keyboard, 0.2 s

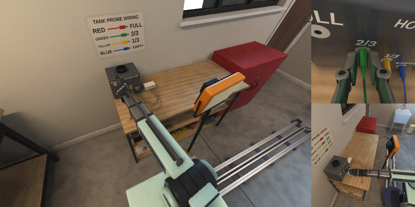R -269 687 803, -20 58 79, 88 -24 41, 17. Base. Camera 1623, 0 74 67, 100 0 0

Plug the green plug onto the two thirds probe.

> z18
